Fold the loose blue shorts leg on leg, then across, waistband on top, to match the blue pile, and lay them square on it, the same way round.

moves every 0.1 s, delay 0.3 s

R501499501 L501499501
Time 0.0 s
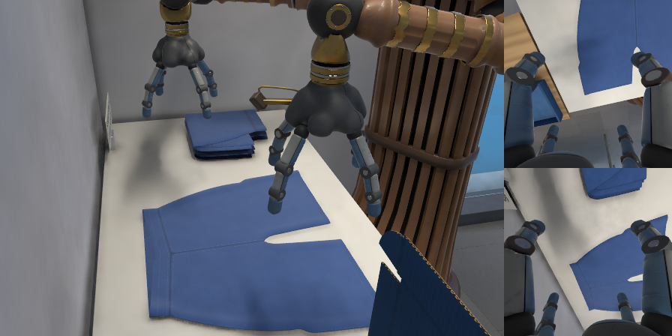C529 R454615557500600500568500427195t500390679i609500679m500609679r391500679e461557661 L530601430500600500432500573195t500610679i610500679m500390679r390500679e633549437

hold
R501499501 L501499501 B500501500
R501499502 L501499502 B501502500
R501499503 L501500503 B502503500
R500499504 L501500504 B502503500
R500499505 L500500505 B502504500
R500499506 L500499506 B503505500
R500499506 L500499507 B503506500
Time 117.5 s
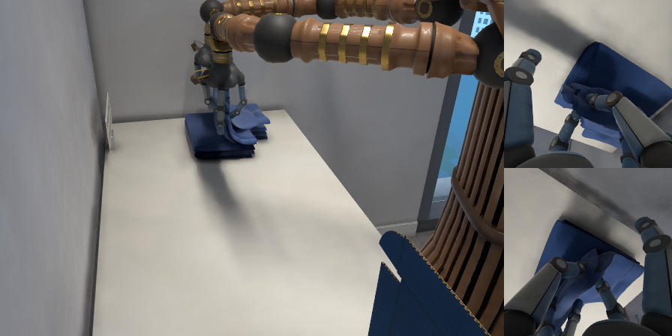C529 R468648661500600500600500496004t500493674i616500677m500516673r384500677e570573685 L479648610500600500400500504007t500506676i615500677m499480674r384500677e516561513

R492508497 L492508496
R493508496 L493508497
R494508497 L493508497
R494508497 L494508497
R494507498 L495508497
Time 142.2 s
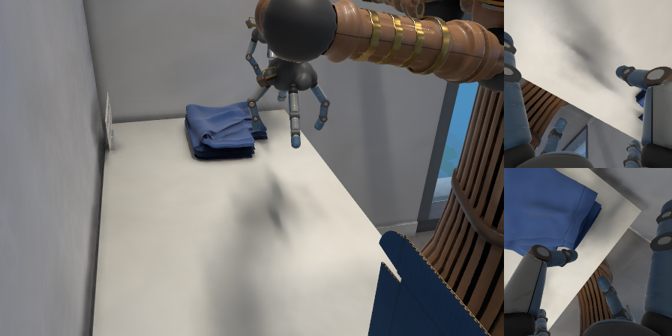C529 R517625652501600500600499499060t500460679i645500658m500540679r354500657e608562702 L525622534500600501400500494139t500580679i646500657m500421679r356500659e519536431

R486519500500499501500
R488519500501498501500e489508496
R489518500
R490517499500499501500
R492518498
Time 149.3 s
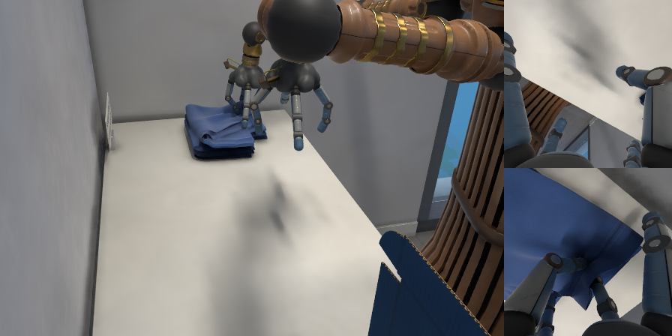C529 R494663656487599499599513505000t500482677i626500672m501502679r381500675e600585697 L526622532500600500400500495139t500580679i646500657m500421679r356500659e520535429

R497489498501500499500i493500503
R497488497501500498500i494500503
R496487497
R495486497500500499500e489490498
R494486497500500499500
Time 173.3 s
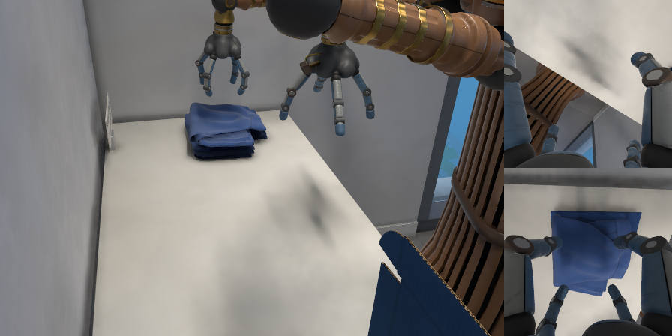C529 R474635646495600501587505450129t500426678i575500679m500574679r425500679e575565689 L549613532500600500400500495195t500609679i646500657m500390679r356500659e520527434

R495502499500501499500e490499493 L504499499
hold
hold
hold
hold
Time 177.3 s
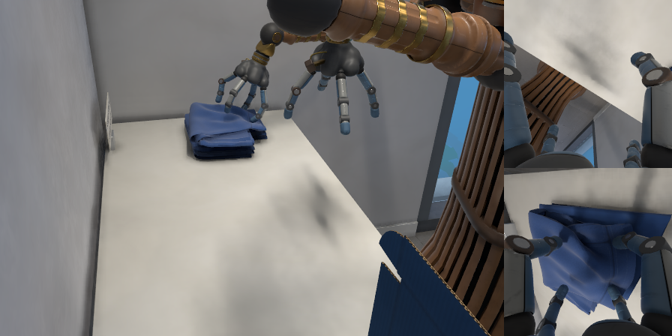C529 R488658651457588482583531454129t500426678i573499679m499574679r425500679e617596697 L551612532500600500400500495195t500609679i646500657m500390679r356500659e520527434

R505500504500505500500
R505500504500504500500i504502500m502502500
Rm503502500
Ri505502500
hold
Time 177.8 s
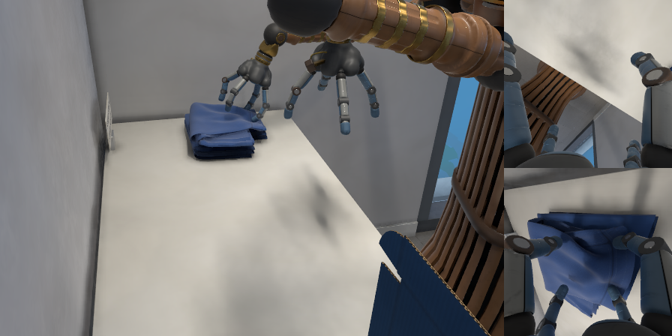C529 R490658654455588485578531446130t500426678i573500679m499575679r425500679e621597698 L551612532500600500400500495195t500609679i646500657m500390679r356500659e520527434

hold
Ri506502499
R501497500
R502492500m503501500
R502486500500502499500
R501483501499506498500i498499500m500499500
R501482504497509496500i497498500m498499500
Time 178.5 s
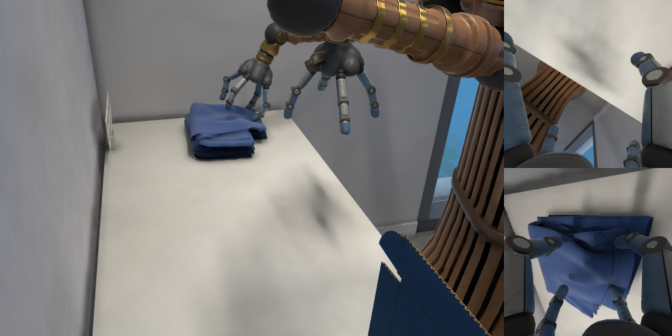C529 R491658655455588486578531445131t500426678i577501678m501576679r425500679e622597698 L551612532500600500400500495195t500609679i646500657m500390679r356500659e520527434

R501483506496512494500i496498501
R501485508495515494500
R502489510495515494500
R502491512495515493500
R502494512495516493500m500499500
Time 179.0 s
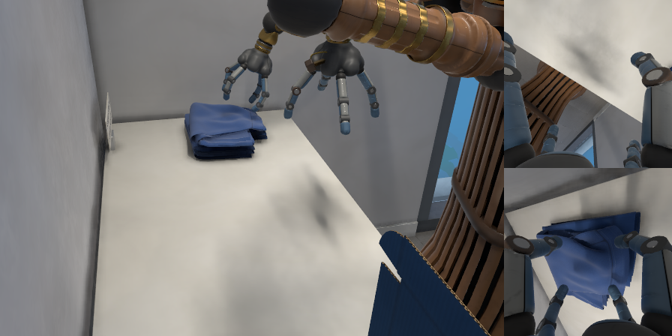C529 R491649657459591488569522431130t500426678i576500679m500576679r425500679e619593699 L551612532500600500400500495195t500609679i646500657m500390679r356500659e520527434

R502498512495515493500
R502501512496515494500
R502502511496514494500
R502504509496513494500e492497499
R502505507496511495500
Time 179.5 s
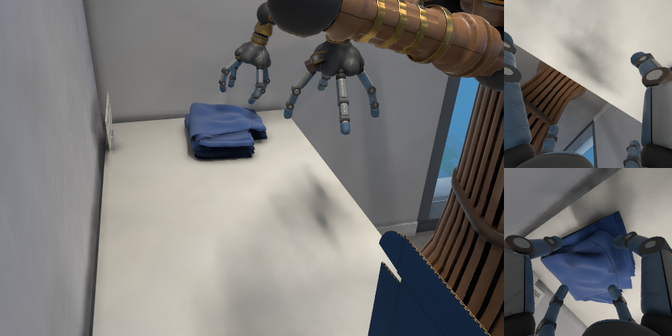C529 R492647664468594490547507412130t500426678i575500679m500575679r425500679e616591699 L551612532500600500400500495195t500609679i646500657m500390679r356500659e520527434

R501505506497509496500
R501504504498508497500
R501502502499506498500
R501501501500503498500
R501500500500501499500
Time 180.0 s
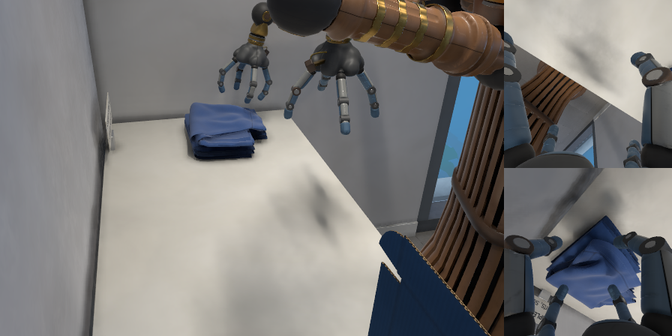C529 R493650669475596489527496404129t500426678i575500679m500575679r425500679e613591699 L551612532500600500400500495195t500609679i646500657m500390679r356500659e520527434

hold
hold
hold
Rt500520501i514500500m500486500r487500500
Rt500512504i518500498m500493503r483500498
Rt500512504i518500498m500493503r482500498
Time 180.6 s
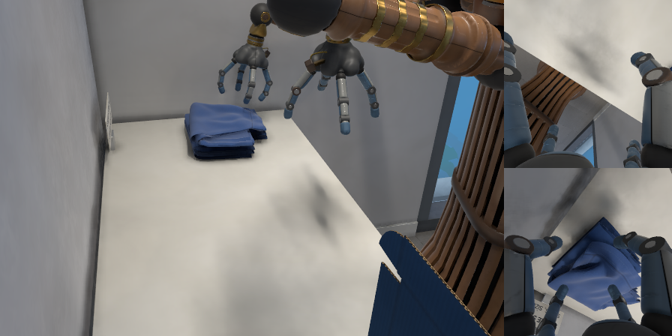C529 R493651670476597489522495403129t500426678i575500679m500575679r425500679e612591698 L551612532500600500400500495195t500609679i646500657m500390679r356500659e520527434

Rt500514502i518500497m500493503r483500497
Rt500519500i517500496m500490501r483500496
Rt500520498i517500495m500489501r483500495
Rt500520497i517500494m500488500r483500494
Rt500515497i517500493m500488499r483500493
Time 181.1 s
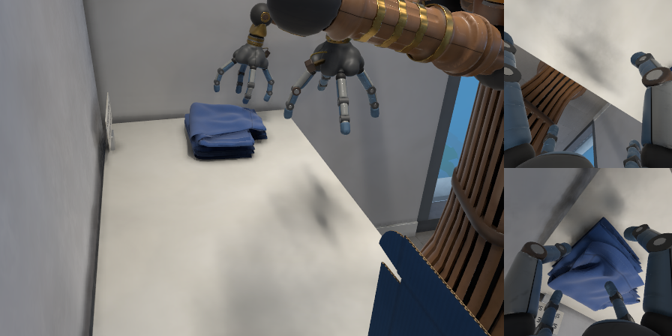C529 R493651670476597489522495403096t500448683i599500677m500563682r403500677e612591698 L551612532500600500400500495195t500609679i646500657m500390679r356500659e520527434

Ri515500493m500488499r487500494
Ri512500495m500488499r490500496
Ri508500497m500488499r493500498
Ri506500497m500488498r494500498
Ri506500497m500488497r495500498
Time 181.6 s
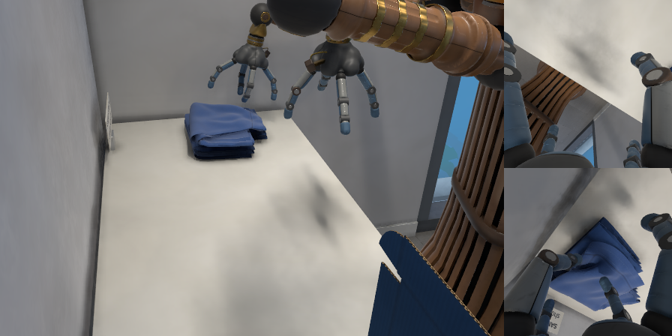C529 R493651670476597489522495403054t500472679i624500668m500546682r379500668e612591698 L551612532500600500400500495195t500609679i646500657m500390679r356500659e520527434

R500502498i506500497m500491498r495500498
R499506498r495500498
R499509499i505500498r495500498
R499511499i505500498r495500498
R499514498i505500498r495500498
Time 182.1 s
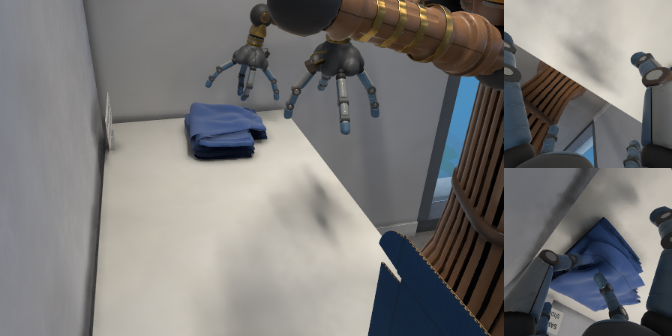C529 R493652670476597489522495403037t500473679i634500664m500529679r370500665e612591698 L551612532500600500400500495195t500609679i646500657m500390679r356500659e520527434

R499515498r495500497
R500515499i501500499r496500498
R500514499e498506498
R500512499e498505498
R501509499e498504498
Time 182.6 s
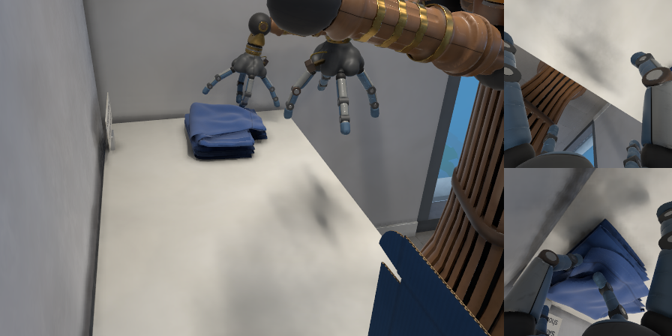C529 R492660670476597489522494403035t500473679i641500661m500528679r362500662e611595697 L551612532500600500400500495195t500609679i646500657m500390679r356500659e520527434

hold
R501501499
R501500499
Rt500499501
hold
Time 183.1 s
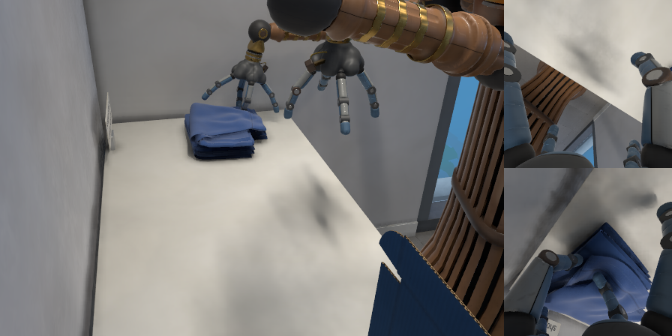C529 R492665670476596489522495403034t500473679i640500660m500527679r360500661e611597696 L551612532500600500400500495195t500609679i646500657m500390679r356500659e520527434

Rm500493500
Rt500511501
Rt500511500m500493500
Rm500493500
Rt500504499m500493500
Rt500504500m500493499
Rt500504500m501491498
Rm501489497
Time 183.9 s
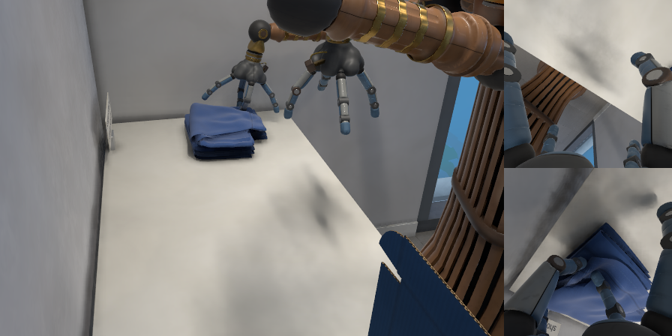C529 R492665670476597489522495403017t500483679i640500660m500521680r360500661e611598696 L551612532500600500400500495195t500609679i646500657m500390679r356500659e520527434

Rt500502499m501489496
Rt500504499
Rt500505499
Rt500506499
Rt500506499
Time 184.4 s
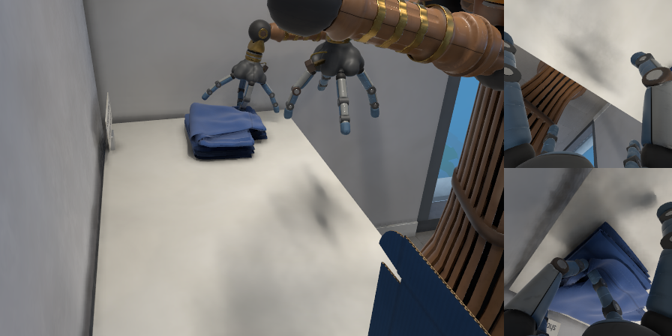C529 R492665669476596489522494403006t500487679i640500660m499513680r360500661e611598696 L551612532500600500400500495195t500609679i646500657m500390679r356500659e520527434

Rt500507498
Rt500508498
hold
R501497499500501500500t500508497
R502494499500501501500
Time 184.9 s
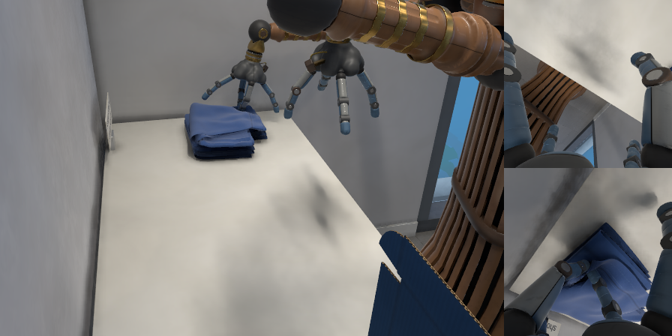C529 R492665670476596489522495403001t500491680i640500660m499512679r360500661e611597696 L551612532500600500400500495195t500609679i646500657m500390679r356500659e520527434

R503490500500502501500t500508497
R504488501499503501500
R506488502499503502500
R508489503499502502500
R509490504499502501500
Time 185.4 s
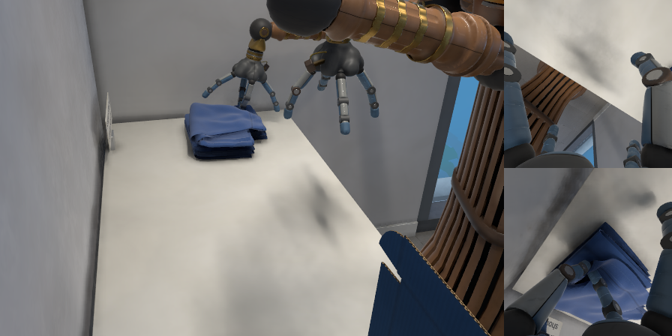C529 R492663670475596490520495402001t500493681i640500660m499514680r360500661e613597696 L551612533500600500400500495195t500609679i646500657m500390679r356500659e520527434

R509492505500503501500
R509495504500502501500
R508497503499501501500
R505498502
hold
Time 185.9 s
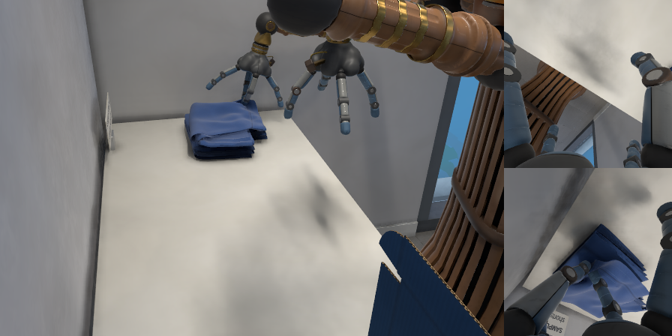C529 R496658672472595490515494401001t500494681i640500660m499514681r360500661e618597697 L551612532500600500400500495195t500609679i646500657m500390679r356500659e520527434

hold
R501497499500501503500
R501495499499501506500
R501493498498501509500
R502493499498501511500
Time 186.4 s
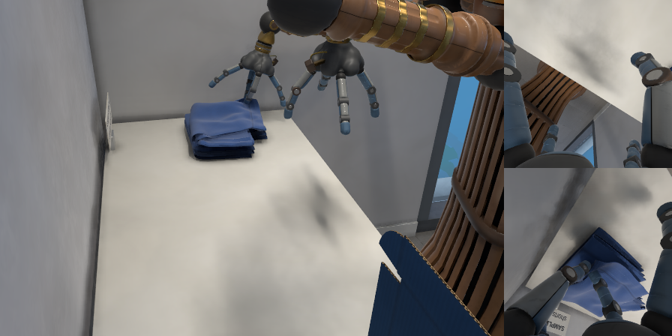C529 R498657673471595489514493401001t500494681i640500660m499514681r360500661e621597697 L551612532500600500400500495195t500609679i646500657m500390679r356500659e520527434

R502494498498501512500e523518493
R501494498497501513500e525520491
R501494498497501514500e527524488
R502494499497501515500e527526485
R502494499497501515500
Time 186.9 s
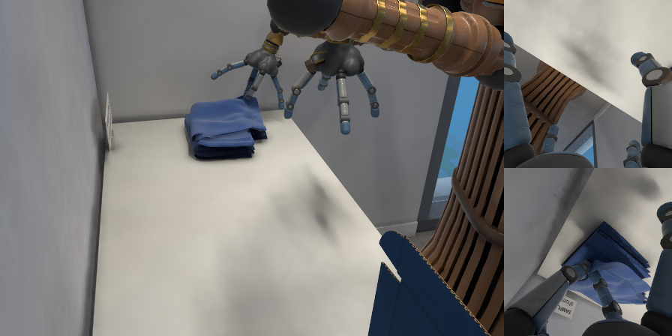C529 R497654673455588487513493401001t500494681i640500660m499514681r360500661e632605695 L551612533500600500400500495195t500609679i646500657m500390679r356500659e520527434

R501494499496502514500
R501494499497502513500
R501495499498501512500
R501497499498501509500
R501498499498501507500
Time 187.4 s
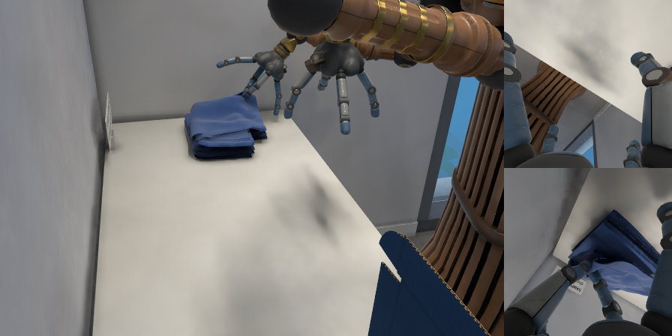C529 R497651673433572483513490401001t500494681i640500660m500514681r360500661e647618687 L551612532500600500400500495195t500609679i646500657m500390679r356500659e520527434

R501498499499500504500
hold
R501499499
hold
hold
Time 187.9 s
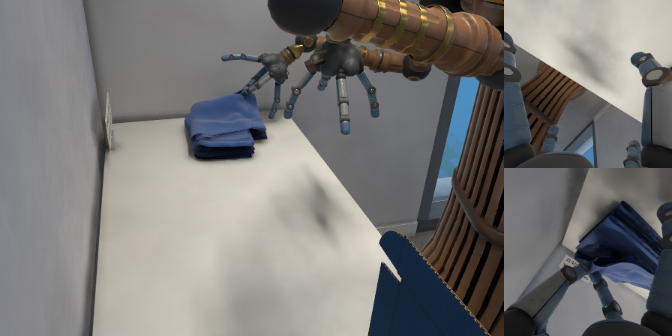C529 R496649673422561482514489402001t500494681i640500660m500514681r360500661e653627680 L551612532500600500400500495195t500609679i646500657m500390679r356500659e520527434

L500500502501501501500t500497500m500503500
L499501505501502502500t500491500m500508500
L498501506501503502500t500488500m500511500
L498501507501504502500t500490500m500511500
L497502508501504503500t500493500m500511500
L497503509501504503500t500495500m500511500
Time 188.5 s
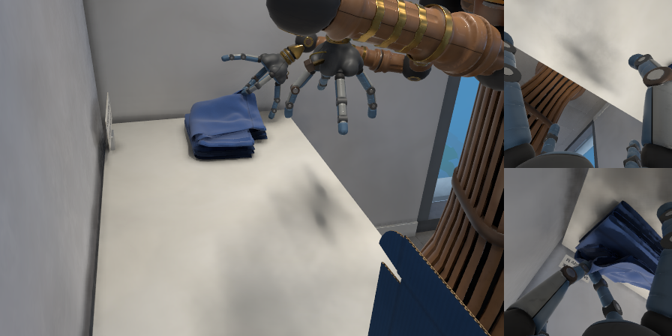C529 R496649672422561482514489402001t500494681i640500660m500514681r360500661e653627679 L551613534499600501400499497187t500603679i646500657m500396679r356500659e520527436

R501498499500500501500 L497503510502504503500t500495500m500511500
L496503511502505503500t500494500m500511500
L496503511502505504500t500493500m500511500
L496503512502505504500t500492500m500511500
L496504513502506504500t500492500m500511500
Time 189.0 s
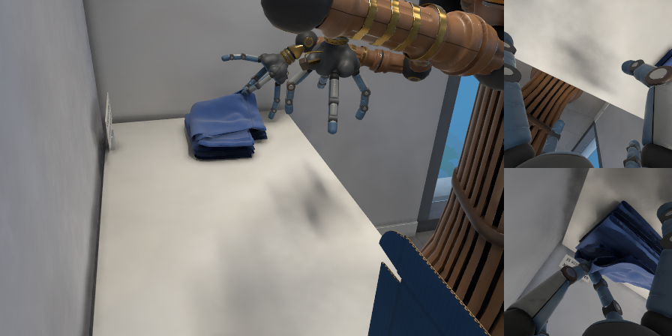C529 R496649673422560482514489402001t500494681i640500660m500514681r360500661e653627679 L548614540494600503400494505157t500591679i646500657m500414679r356500659e518527441

L495504513502506504500t500492500m500511500
L494505514502506505500t500492500m500512500
L494505514503506505500t500492500m500512500
L495505515503507505500t500492500m500512500
L495506515502507505500t500491500m500513500
